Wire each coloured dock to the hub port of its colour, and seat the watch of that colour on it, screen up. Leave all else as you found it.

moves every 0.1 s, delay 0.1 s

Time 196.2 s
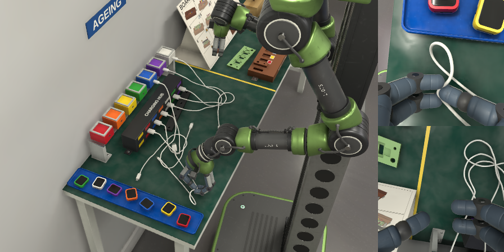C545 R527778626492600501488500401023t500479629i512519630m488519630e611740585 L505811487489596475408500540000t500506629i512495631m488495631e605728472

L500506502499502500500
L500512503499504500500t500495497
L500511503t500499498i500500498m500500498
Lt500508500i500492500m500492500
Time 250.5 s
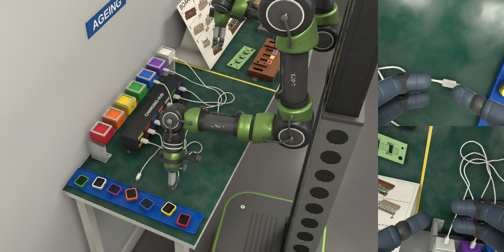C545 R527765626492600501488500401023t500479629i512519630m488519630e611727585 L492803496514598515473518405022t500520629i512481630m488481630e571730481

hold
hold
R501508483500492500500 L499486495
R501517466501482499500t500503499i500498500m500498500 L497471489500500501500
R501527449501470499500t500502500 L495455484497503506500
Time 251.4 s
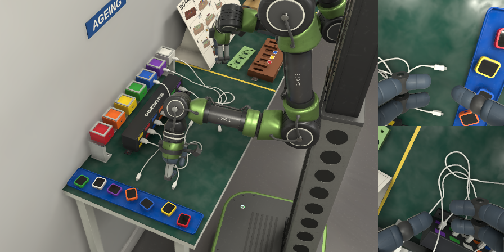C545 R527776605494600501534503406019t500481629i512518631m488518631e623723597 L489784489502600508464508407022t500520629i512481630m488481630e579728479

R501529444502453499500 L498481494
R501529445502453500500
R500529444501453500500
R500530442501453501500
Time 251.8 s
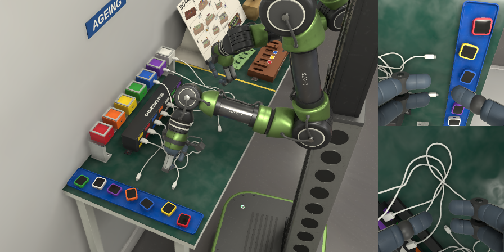C545 R528786586495600501577505436018t500482630i512517630m488517630e622722610 L489777487493600503459500409022t500520629i512481630m488481630e582727478

R500532441501454501500
R501535444501457501500
R501539451501462501500
R501541465500471501500
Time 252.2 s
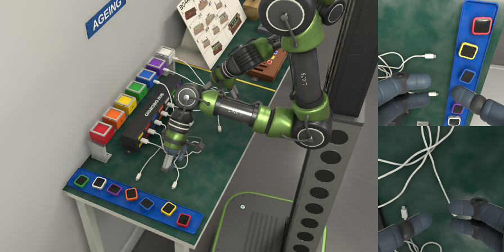C545 R527797568494600501598506482018t500482630i512517630m488517630e614723615 L488777487493600503459500409022t500520629i512481630m488481630e582727478

R500539479500480501500
R500528491499489501500
hold
hold
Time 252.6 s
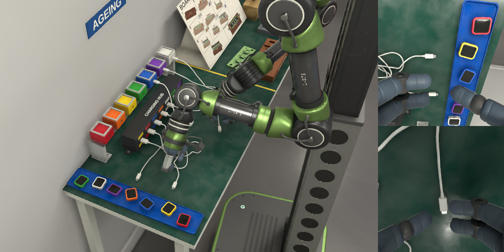C545 R527809561493600500600507505018t500482630i512517630m488517630e610725614 L488777487493600503459500409022t500520629i512481630m488481630e582727478

hold
R501500500500500500500
hold
R500504500
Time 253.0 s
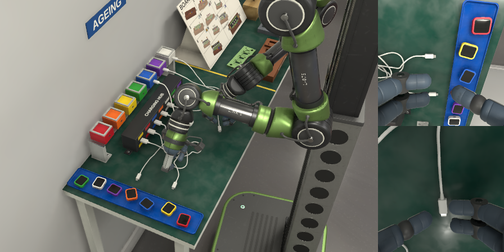C545 R528810561493600499600507506018t500482630i512517630m488517630e611725614 L488777487493600503459500409022t500520629i512481630m488481630e582727478

R500511501
R500517501
R501518501
R500515500
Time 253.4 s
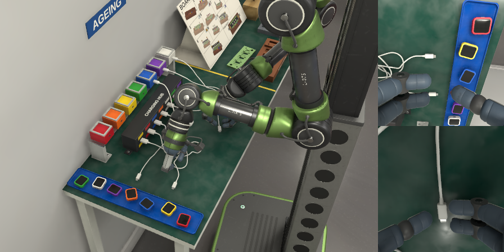C545 R528814561493600500600507506018t500482630i512517630m488517630e610725613 L488777487493600503459500409022t500520629i512481630m488481630e582727478

R500511500
R500507500
hold
hold
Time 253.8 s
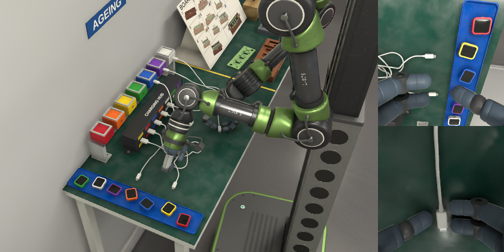C545 R527817561493600499600507506018t500482630i512517630m488517630e609726612 L488777487493600503459500409022t500520629i512481630m488481630e582727478

Rt500505500i500496501m500496501
hold
Rt500505500
Rt500505500i500495500m500495500
Rt500505500i500495500m500495500
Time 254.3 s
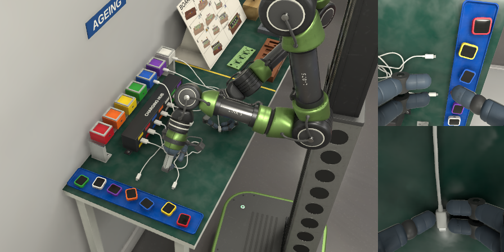C545 R528817561493600499600507506010t500486630i512514630m488514631e609726612 L489777487493600503459500409022t500520629i512481630m488481630e582727478

Rt500505500i500495500m500495500
Rt500501500i500499500m500499500
Rt500503498i500498499m500497499
Rt500505497i500497498m500496498
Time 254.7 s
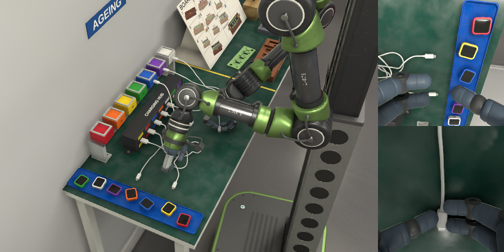C545 R527817561492600499600508506006t500488630i512511631m488512631e609726612 L488777487493600503459500409022t500520629i512481630m488481630e582727478

hold
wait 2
R501496499499502499500
R500490498497504498500
R496486497494509498500
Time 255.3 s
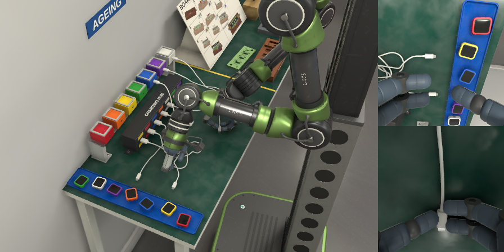C545 R527815560494600498600506503005t500489629i512511630m488512631e609726612 L488777487493600503459500409022t500520629i512481630m488481630e582727478

R490484496492513499500
R482484495491520499500
R474484495490525500500
R468485496490529501500
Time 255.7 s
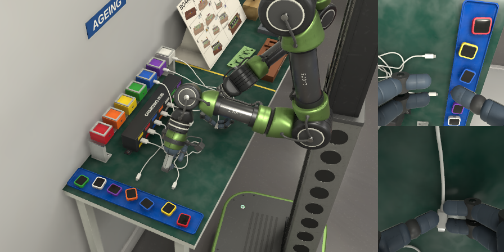C545 R522811559494599490599505483005t500489629i512511630m488512631e609726609 L488777487493600503459500409022t500520629i512481630m488481630e582727478

R465485497491530502500
R465485499493529502500
R467485501494528501500
R468485504496527501500
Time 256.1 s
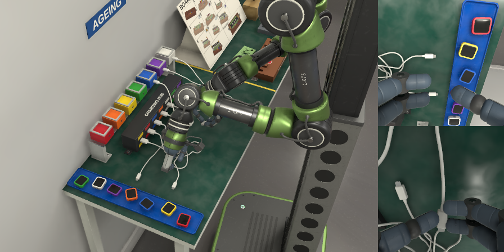C545 R510806558487598483587503451005t500489629i512511630m488512631e603729604 L488777487493600503459500409022t500520629i512481630m488481630e582727478

R468485506497526501500
R467485507497526501500
R466485508497526501500
R466485510498525501500
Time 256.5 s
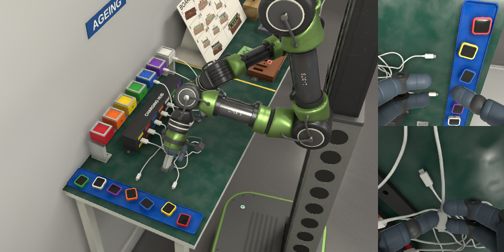C545 R499801560481597484569501427005t500489629i512511630m488512631e596730598 L488777487493600503459500409022t500520629i512481630m488481630e582727478

R467486511499524500500
R477490508500517500500
R488494505
R497498502500503500500
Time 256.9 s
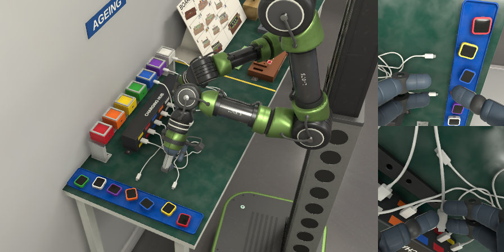C545 R490797563478597487551500414005t500489629i512511630m488512631e588731594 L488777487493600503459500409022t500520629i512481630m488481630e582727478

hold
hold
hold
R492496503500504500500
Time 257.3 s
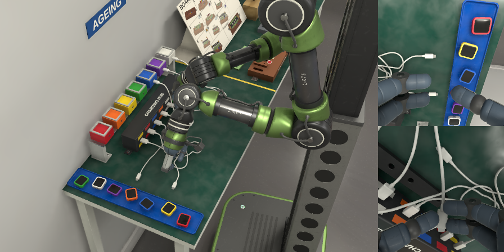C545 R490797563478597487551500414005t500489629i512511630m488512631e588731594 L488777487493600503459500409022t500520629i512481630m488481630e582727478

R482493506500509500500
R475490509500512500500
R473490509501513499500
R474491509501513499500
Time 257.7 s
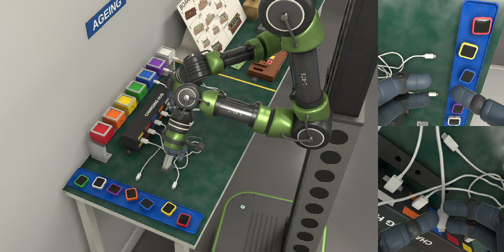C545 R482794566477597490539500408005t500489629i512511630m488512631e582731591 L488777487493600503459500409022t500520629i512481630m488481630e582727478

R474491508501514499500
R475492508501514499500
R476492507501513499500
R476492506500513499500
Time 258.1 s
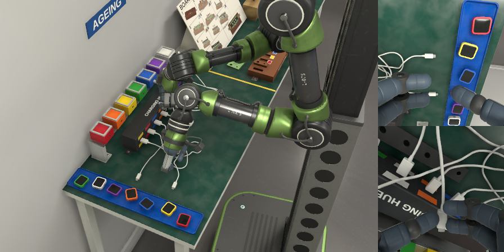C545 R474792569477597494526500403005t500489629i512511630m488512631e572730587 L488777487493600503459500409022t500520629i512481630m488481630e582727478

R477493506500512498500
R478494505500513498500
R480495505501513497500
R486497506500514495500
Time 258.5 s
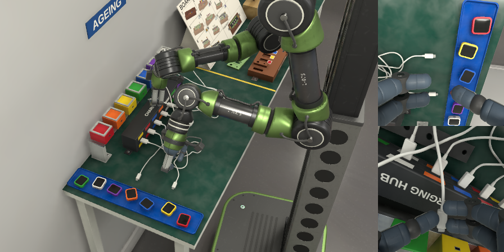C545 R467790570479598498511500401005t500489629i512511630m488512631e561728584 L488777487493600503459500409022t500520629i512481630m488481630e582727478

R494499507499514492500
R500500508498515489500
R502501508498516488500
R502501508498516488500
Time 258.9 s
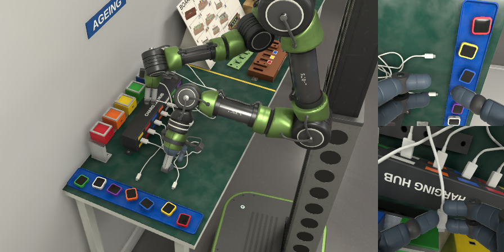C545 R465790573489599499494498400005t500489629i512511630m488512631e552725582 L488777487493600503459500409022t500520629i512481630m488481630e582727478

R502501508498516488500
R503501509498516488500
R503501508498515489500
R502500506499511492500
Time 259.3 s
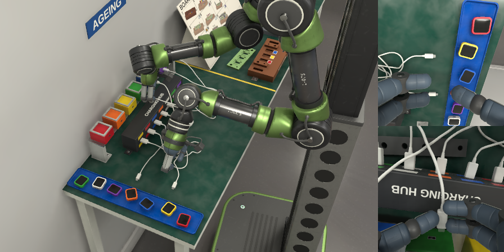C545 R466791576504600497474498404005t500489629i512511630m488512631e543721581 L488777487493600503459500409022t500520629i512481630m488481630e582727478

hold
hold
R502499501
R502500501
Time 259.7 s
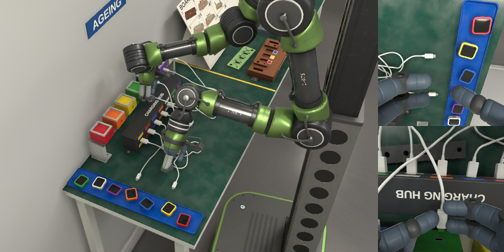C545 R466791576506600497471499404005t500489629i512511630m488512631e540719581 L488777487493600503459500409022t500520629i512481630m488481630e583727478

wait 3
R501500501
hold
hold
R498499503499501501500
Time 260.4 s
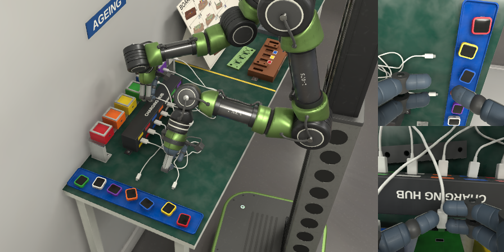C545 R466791576506600497471499404005t500489629i512511630m488512631e540719581 L488777487493600503459500409022t500520629i512481630m488481630e582727478

R495498504500501502500
R494498505
R495499504
R496500503500500501500
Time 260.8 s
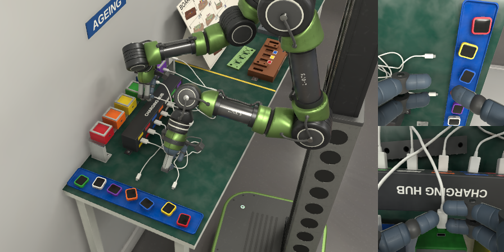C545 R464791578504600497470498405005t500489629i512511630m488512631e539719582 L488777487493600503459500409022t500520629i512481630m488481630e582727478

R496500502
hold
hold
hold
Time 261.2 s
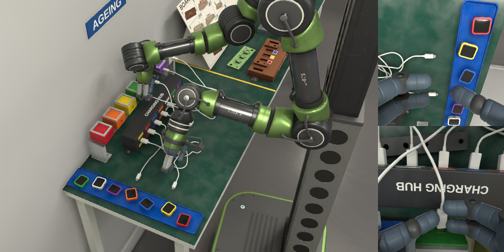C545 R463792578504600497470498405004t500490629i512511630m488512631e539718582 L488777487493600503459500409022t500520629i512481630m488481630e582727478

hold
R497499503499499501500t500505497i500496498m500494497
R495498504498497501500t500506496i500494497m500493496
R492497506497496502500
